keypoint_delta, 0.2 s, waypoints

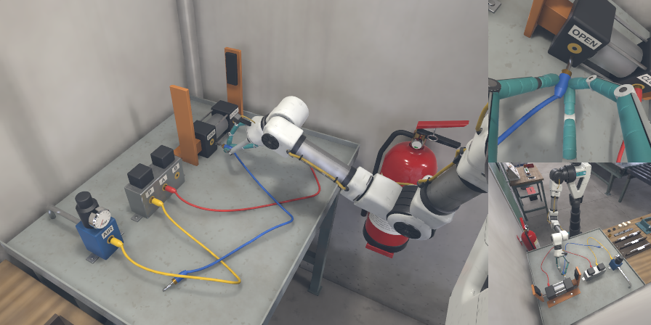R -59 710 915, -55 68 48, 57 -12 81, 7, tips 0 -22 198, 5 1 200, -2 1 200. Base. Camera 763, -2 65 76, 100 2 0

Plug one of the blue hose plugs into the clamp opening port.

R499500502485500479508496515t500519494i470485484m527485485 B500500500
